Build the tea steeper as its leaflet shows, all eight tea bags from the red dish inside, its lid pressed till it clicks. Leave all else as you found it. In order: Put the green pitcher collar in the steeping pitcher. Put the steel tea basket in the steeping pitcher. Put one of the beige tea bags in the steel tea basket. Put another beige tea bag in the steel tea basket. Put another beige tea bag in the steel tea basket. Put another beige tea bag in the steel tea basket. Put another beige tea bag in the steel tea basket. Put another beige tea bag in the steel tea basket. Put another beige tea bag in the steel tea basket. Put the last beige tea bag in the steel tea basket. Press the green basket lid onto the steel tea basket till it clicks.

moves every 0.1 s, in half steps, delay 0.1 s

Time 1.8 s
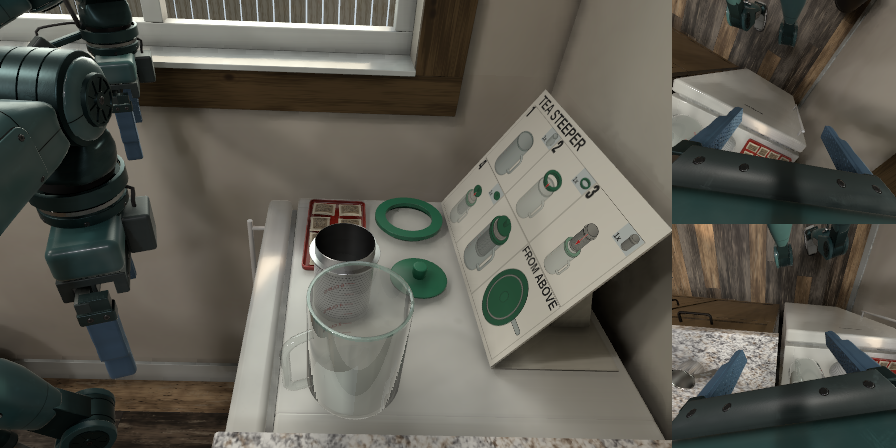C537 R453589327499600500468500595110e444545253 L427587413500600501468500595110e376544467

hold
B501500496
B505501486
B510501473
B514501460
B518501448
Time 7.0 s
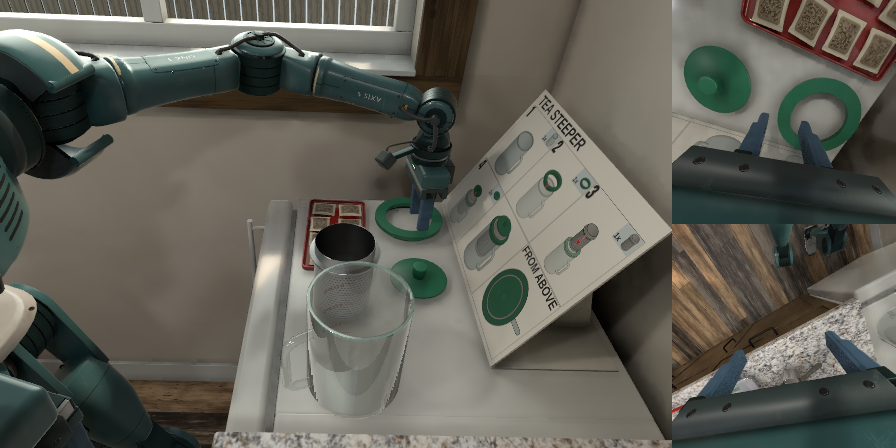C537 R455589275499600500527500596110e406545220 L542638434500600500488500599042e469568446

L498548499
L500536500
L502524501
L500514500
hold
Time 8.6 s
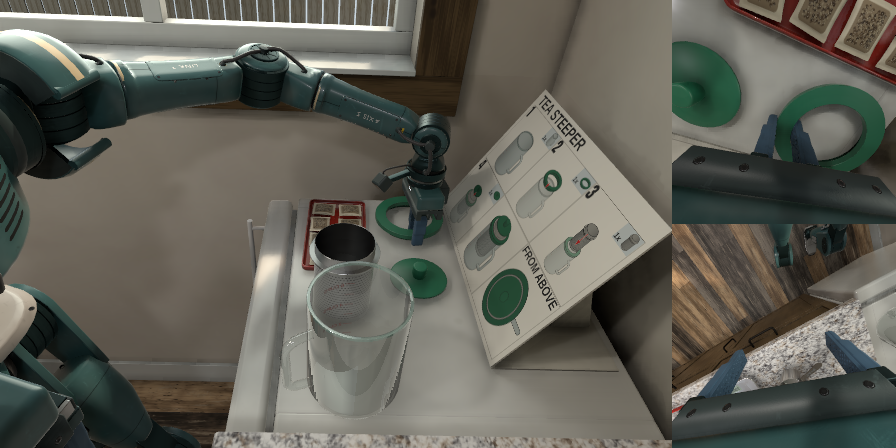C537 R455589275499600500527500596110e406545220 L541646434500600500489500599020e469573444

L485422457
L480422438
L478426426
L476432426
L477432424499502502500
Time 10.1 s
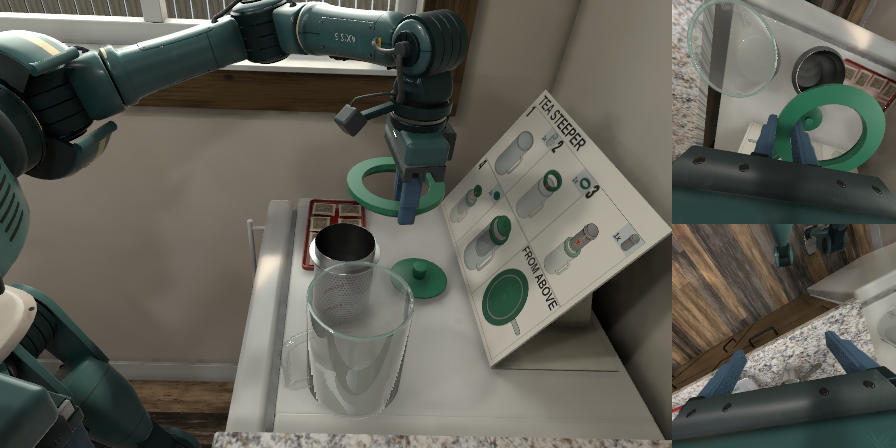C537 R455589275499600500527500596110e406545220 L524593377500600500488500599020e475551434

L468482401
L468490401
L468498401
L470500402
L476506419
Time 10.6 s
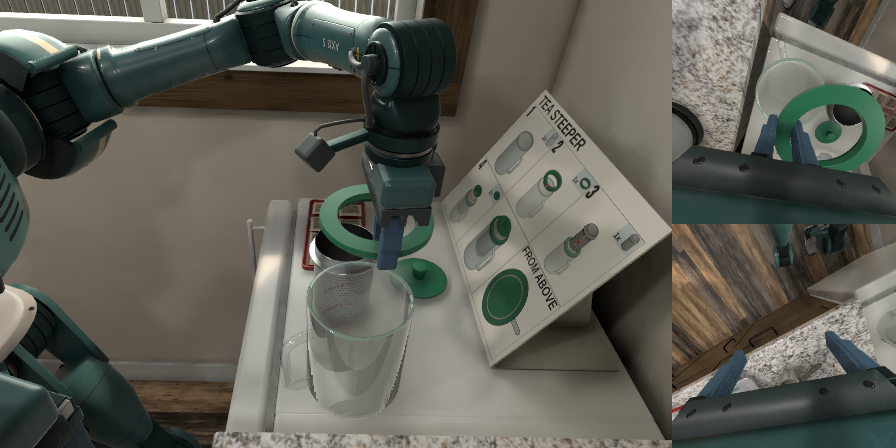C537 R455589275499600500527500596110e406545220 L516590350500600500488500599020e480546417

L482514443
L490516470
L497508490
hold
L500500500
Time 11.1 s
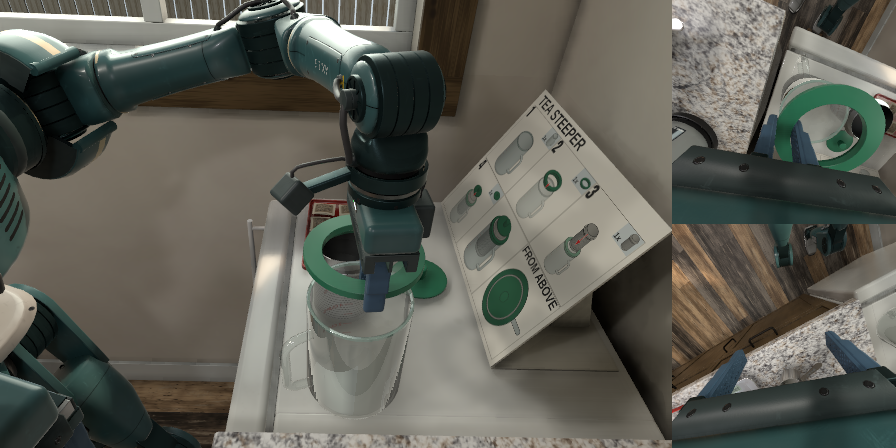C537 R455589275499600500527500596110e406545220 L512592340500600499488501599020e482546408

hold
L500512500
L503532499
L504550500
L504554500
L502550501
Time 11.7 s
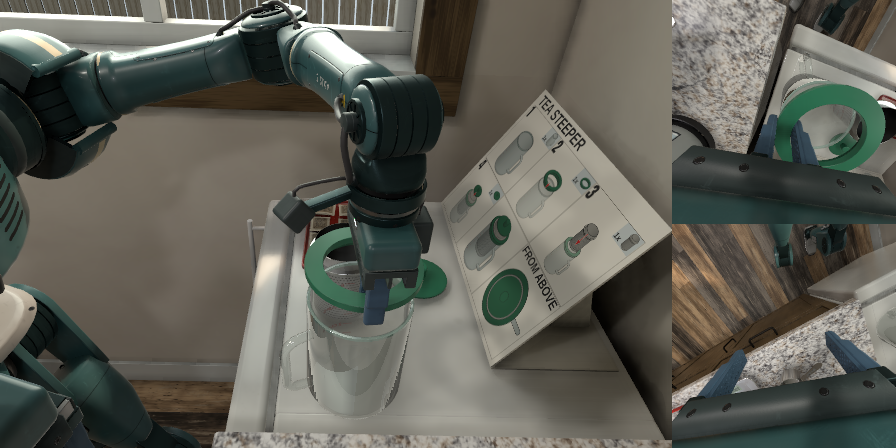C537 R455589275499600500527500596110e406545220 L513598339500600499489501599020e482549408

L500536500e502508501
L500526500
L501520498
L501518498500500500522
L501510498
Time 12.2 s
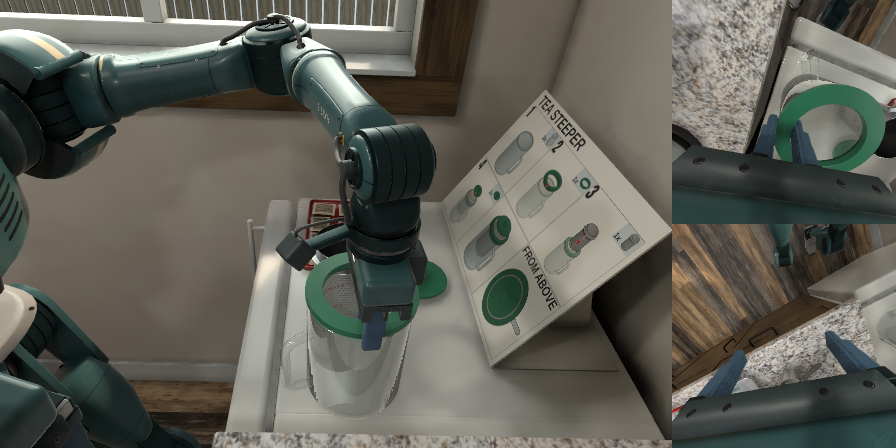C537 R455589275499600500527500596110e406545220 L513608340500600500488500599020e483553408

hold
hold
hold
hold
hold
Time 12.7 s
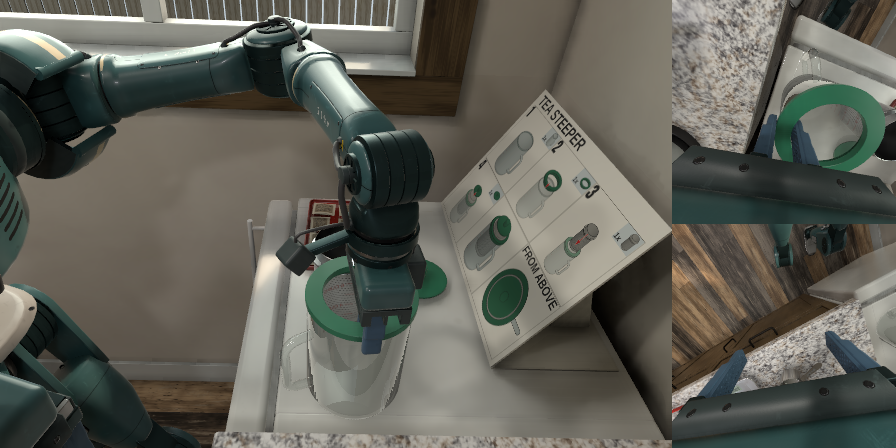C537 R455589275499600500527500596110e406545220 L513609339500600500488500599026e483553409

hold
hold
hold
L501484503
L499458508
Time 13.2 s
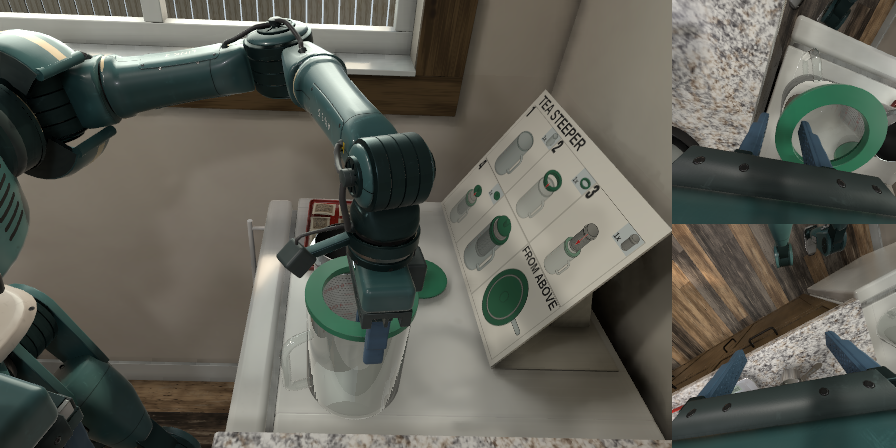C537 R455589275499600500527500596110e406545220 L513609339500600500488500599042e483553408

L496446526500508500540
L494456553500522500540
L492474579500532500540
L490488591500536500540
L489496597502538501540
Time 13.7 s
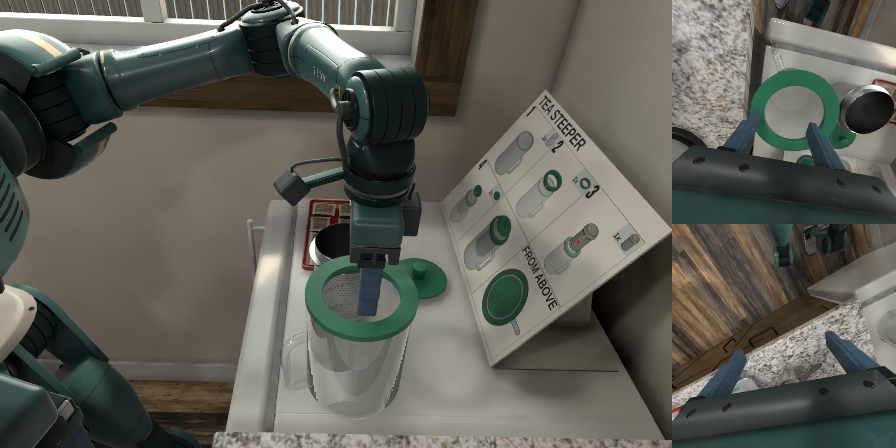C537 R455589275499600500527500596110e406545220 L511598352500600499505501600069e481550418

L489500597502536501536
L490500595500536500500e462508579
L490502595500536500500e456506577
L489510592501536498500
L489526586503536499500
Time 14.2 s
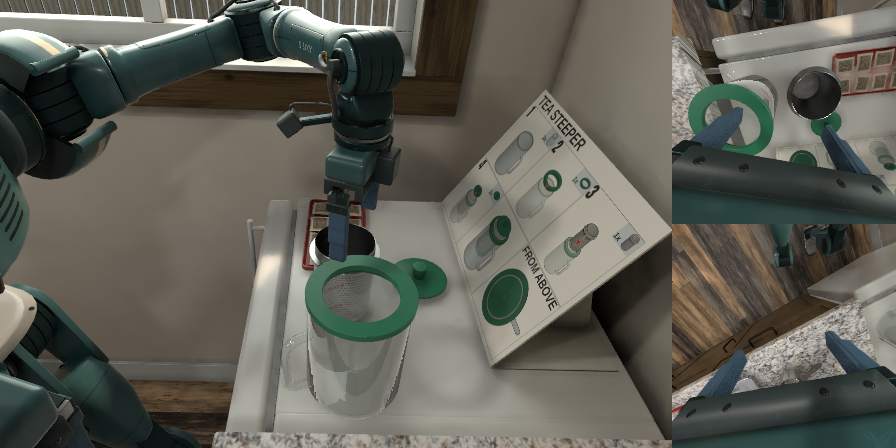C537 R455589275499600500527500596110e406545220 L509599378500600500539500592110e471552440

L492538568502528501500
L496544542502518501500
L500536517500508500500
L500518504
hold
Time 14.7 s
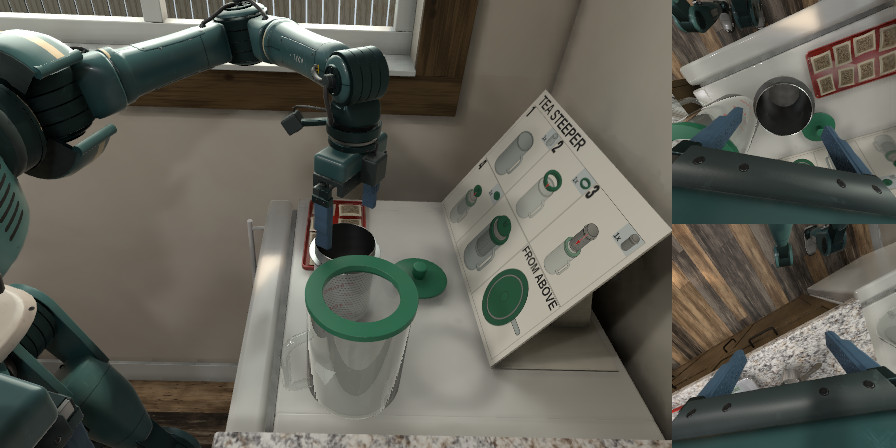C537 R455589275499600500528500596110e406545220 L507608391501600500555499583110e463558451

hold
L500500500
L500512500
L498534499
L497546501499500502500
L497546501
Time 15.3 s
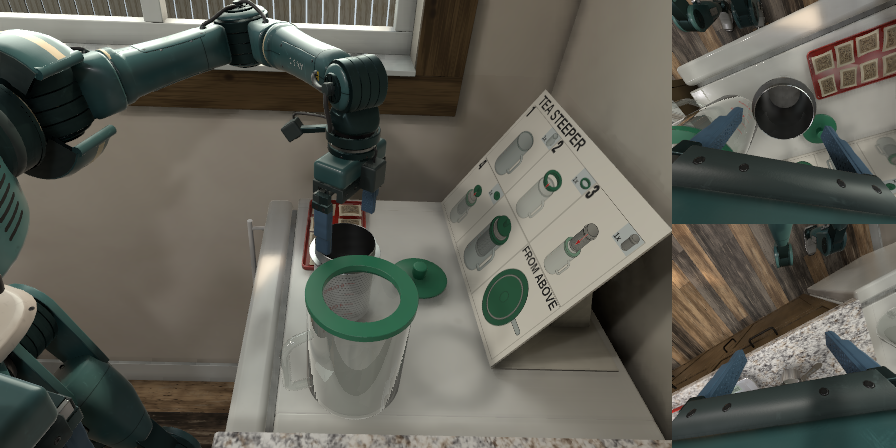C537 R455589275499600500527500596110e406545220 L507611391501600500555499584110e463559452

L498534499
L499522497
L500510500
L500504500
hold
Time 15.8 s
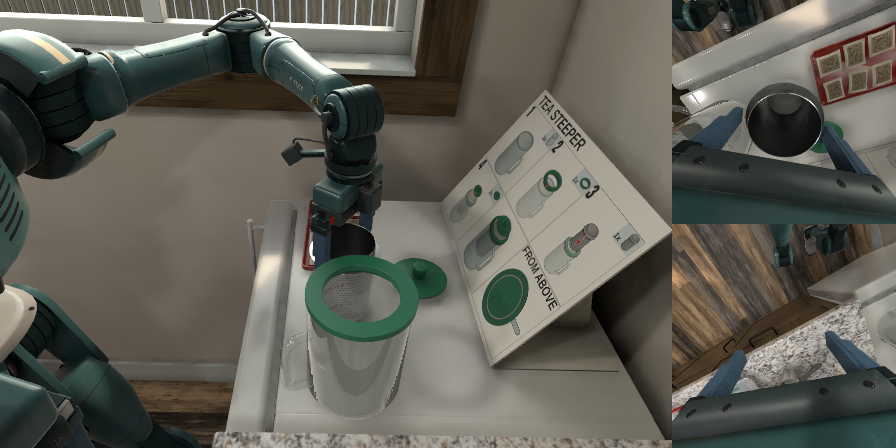C537 R455589275499600500527500596110e406545220 L506619391500600500555500583110e463562452

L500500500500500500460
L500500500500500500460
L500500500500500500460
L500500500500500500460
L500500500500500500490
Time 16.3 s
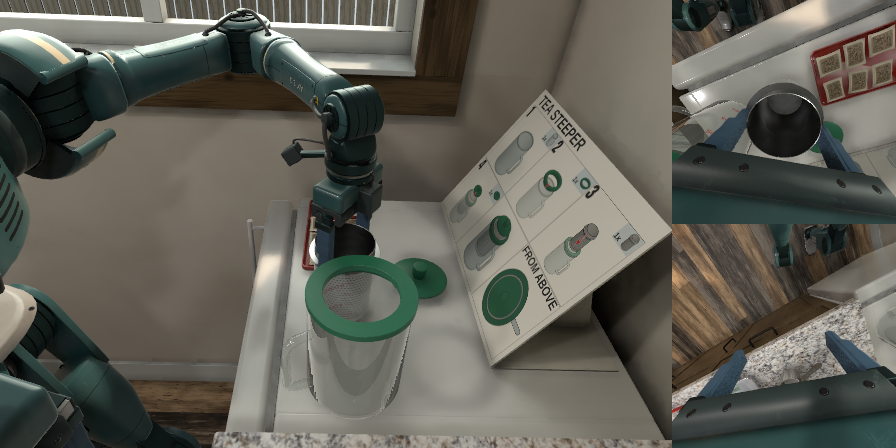C537 R455589275499600500527500596110e406545220 L506619391500600500555500583091e463562452

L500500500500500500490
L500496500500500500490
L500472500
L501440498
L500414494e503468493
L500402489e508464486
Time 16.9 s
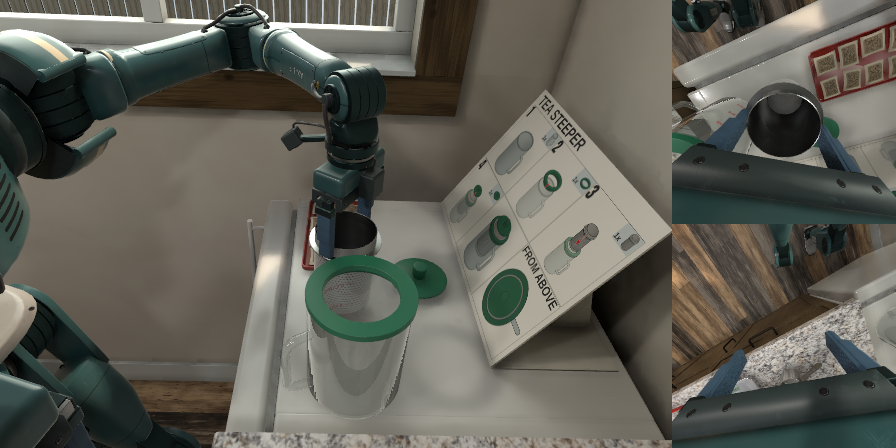C537 R455589275499600500527500596110e406545220 L506611390500600500555500584091e463560452

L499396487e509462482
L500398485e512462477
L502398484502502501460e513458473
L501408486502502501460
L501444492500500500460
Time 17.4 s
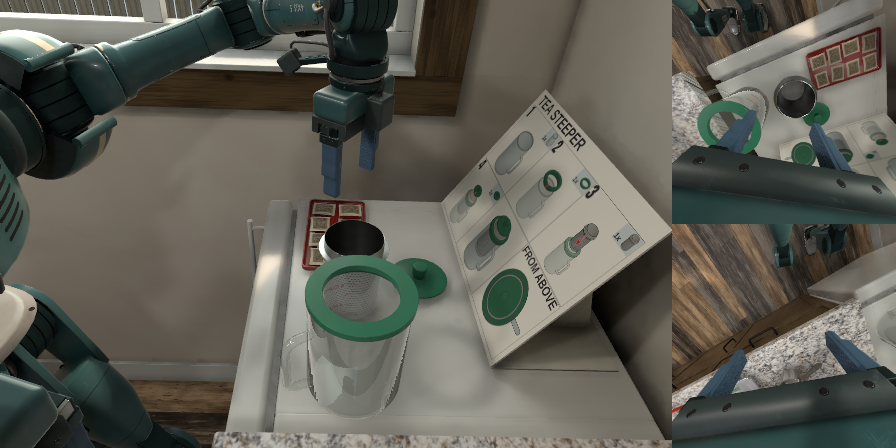C537 R455589275499600500527500596110e406545220 L507583387500600500555500583070e466550447

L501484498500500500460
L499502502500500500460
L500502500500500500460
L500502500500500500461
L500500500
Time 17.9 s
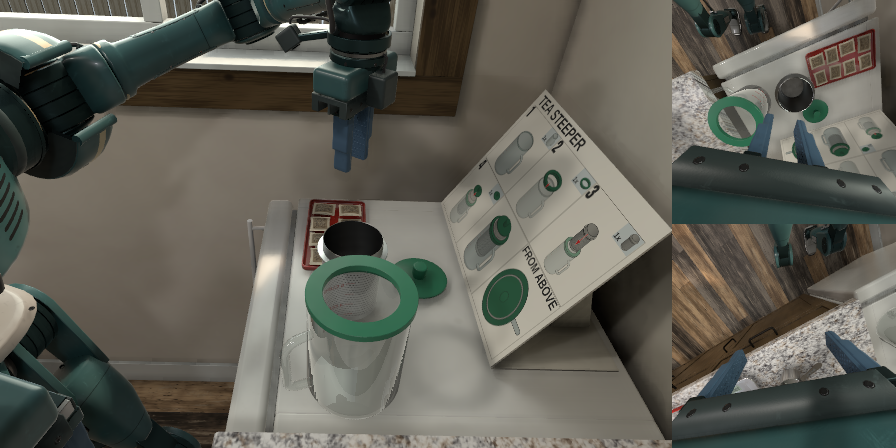C537 R455589275499600500527500596110e406545220 L507579386500600500555500583025e467547445

hold
hold
L500518504500500500540
L503538510500500500540
L506548511500500500540
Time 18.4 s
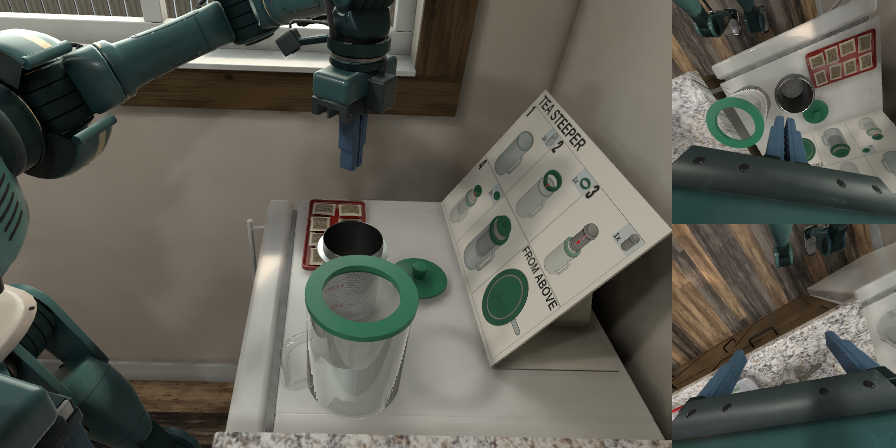C537 R455589275499600500527500596110e406545220 L507581387500600500555500583008e466548445

L506548511500500500540
L504548510500500500540
L504546512500498500540
L504546510498498499540
L506546511498500499540
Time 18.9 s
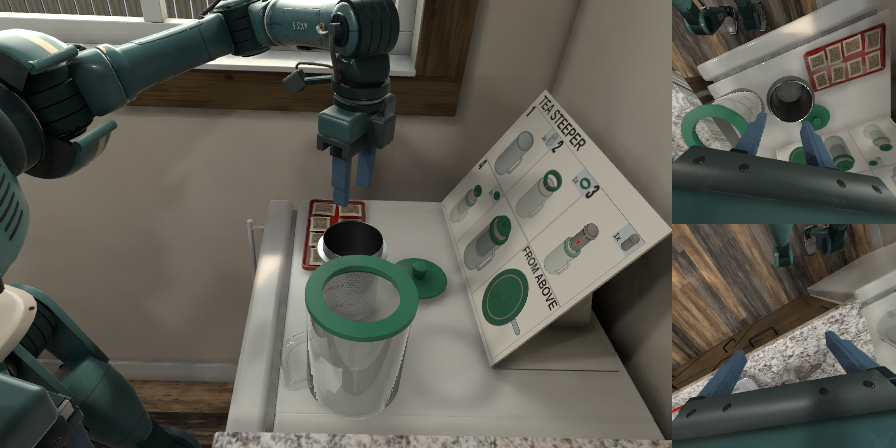C537 R455589275499600500527500596110e406545220 L508594390500600500555500584053e465553448

L504546510500500500540
L504544510500500500540
L502542505500500500535
L501534503
L502520501
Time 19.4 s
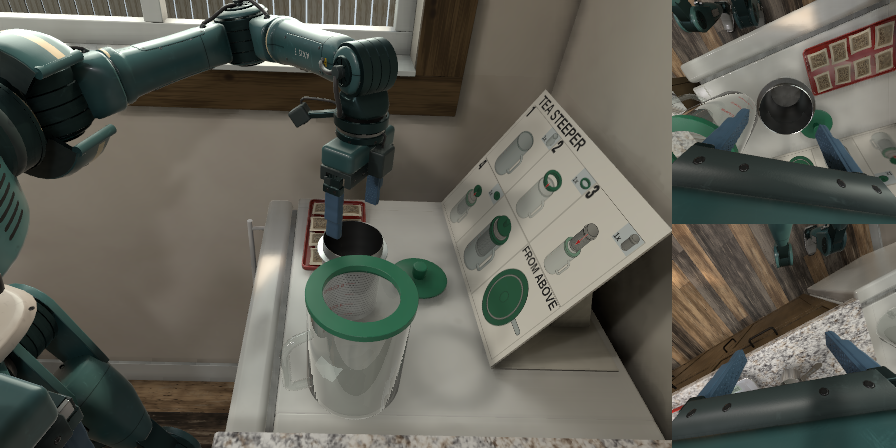C537 R455589275499600500527500596110e406545220 L509606392500600500555500583098e464558451

hold
L500500500
hold
L500502500
L500522500e500502500
L499544502e500504500
L501548503
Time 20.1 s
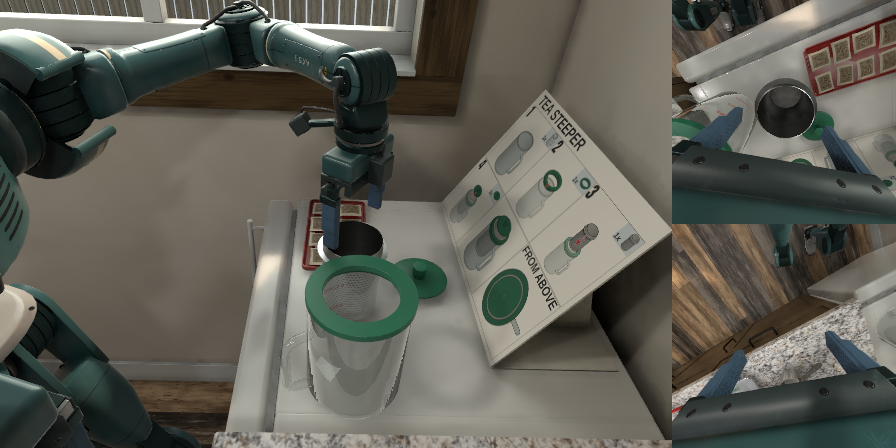C537 R455589275499600500527500596110e406545220 L509609392500600500555500584110e464559451

L501540503
L500528500
L500516500
L500506500
hold
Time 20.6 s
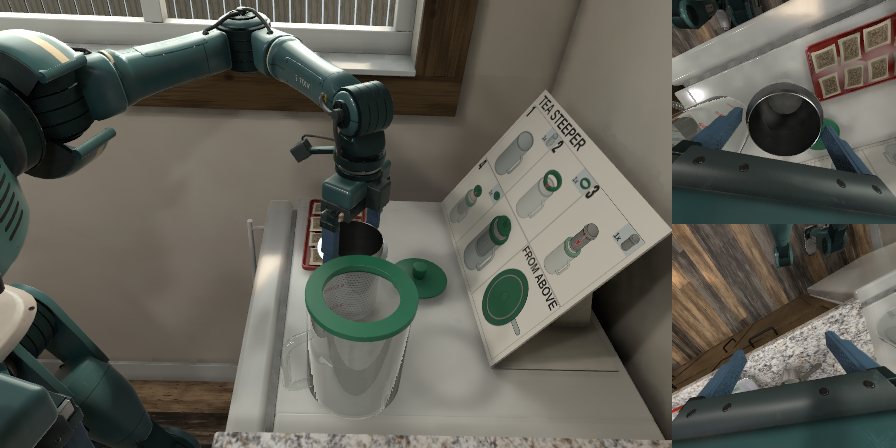C537 R455589275499600500527500596110e406545220 L509619392500600500555500583110e463561452

hold
L500500500500500500460
L500500500500500500460
L500500500500500500460
L500500500500500500460
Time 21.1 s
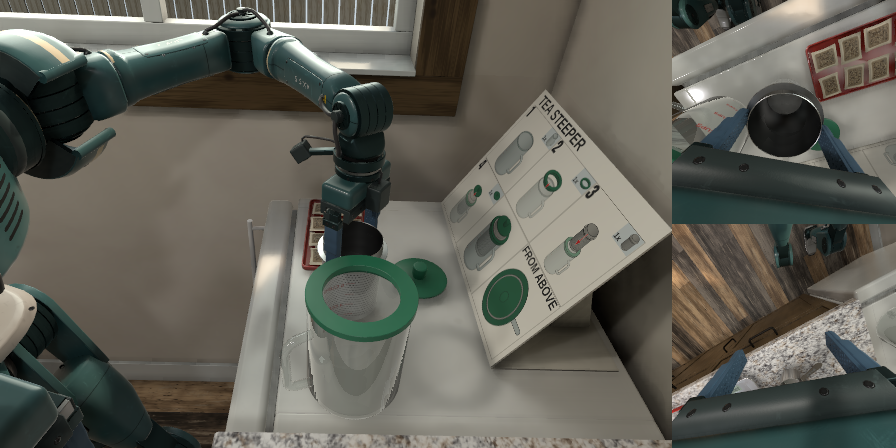C537 R455589275499600500527500596110e406545220 L509619392500600500555500583091e463561452

L500500500500500500490
L500500500500500500490
L500494500500500500490
L499470497
L500440496
L501414492
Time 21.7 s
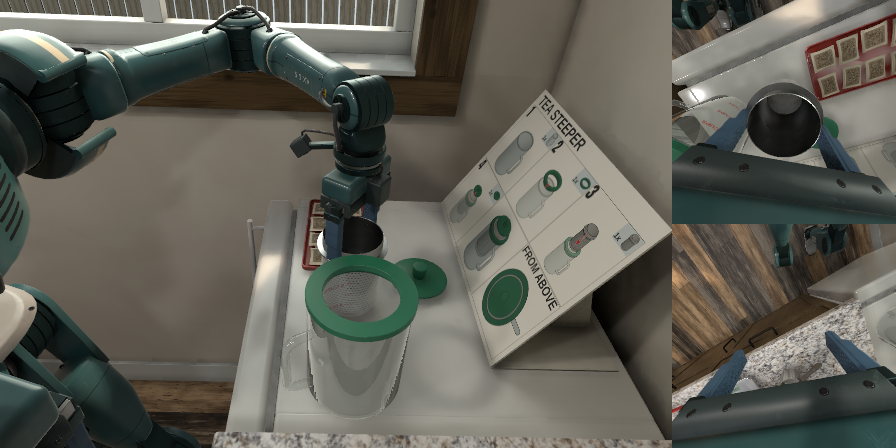C537 R455589275499600500527500596110e406545220 L509615392500600500555500583090e463561452

L500402489
L500396485
L499396482
L499396480e514454471
L499398480e513452468
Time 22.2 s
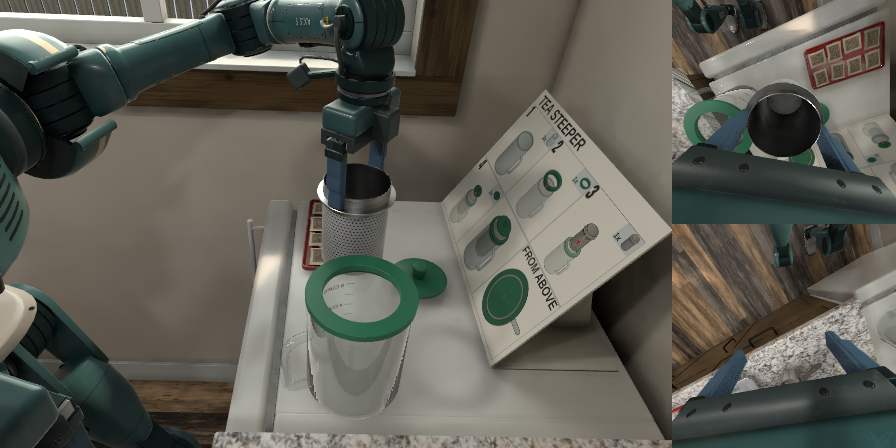C537 R455589275499600500527500596110e406545220 L509588388500600500555500584090e466553448

L500400478e512450464
L500404472500502500500e508440458
L502414451e506430447
L502430430e510434433
L503460411e517452425
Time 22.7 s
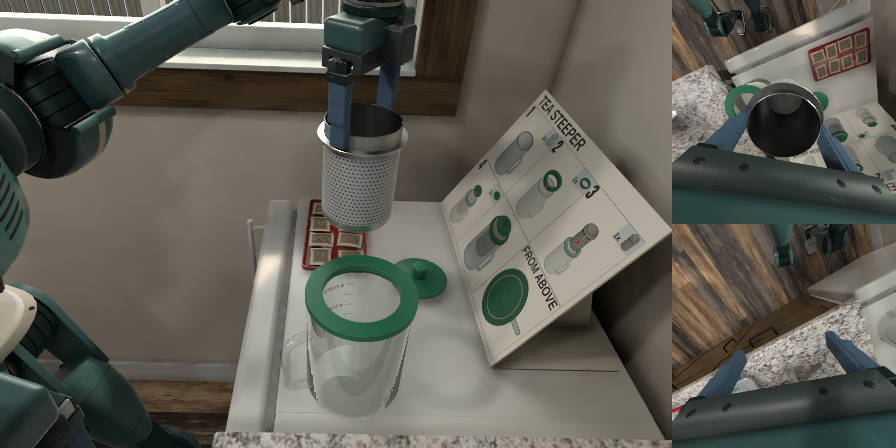C537 R455589275499600500527500596110e406545220 L510565381500600500555500583090e468538437

L504486403
L506512403
L506532416
L503544445500500500500
L501542475
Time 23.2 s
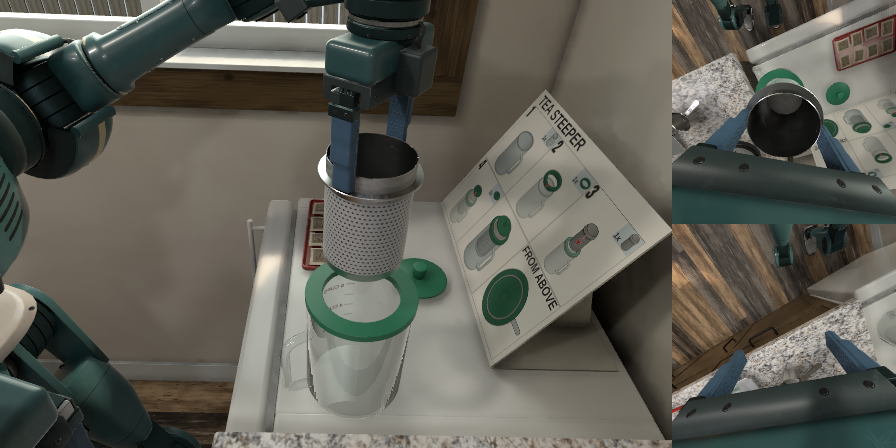C537 R455589275499600500527500596110e406545220 L511564355500600500555500583090e474531418

L500526494
L500510500
hold
hold
L502518501
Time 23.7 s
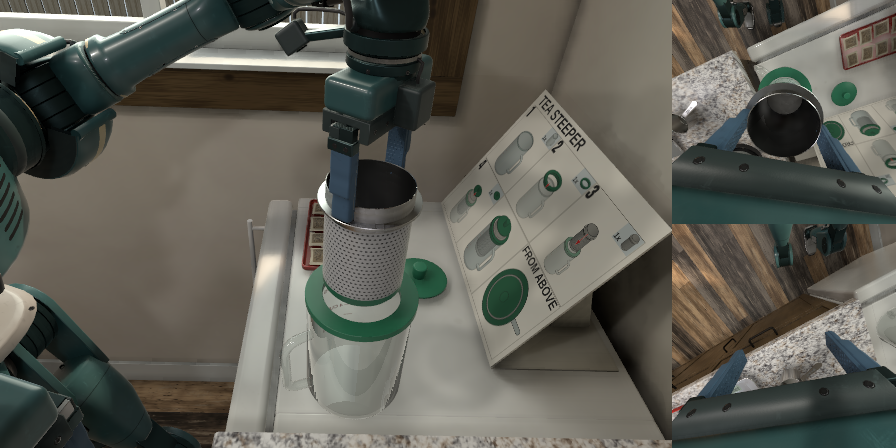C537 R455589275499600500527500596110e406545220 L511569354500600500555500583090e475534417

L502538501
L502548501
L500548500e503514510
L501560498500498500500e504518510
L501572498e506524511
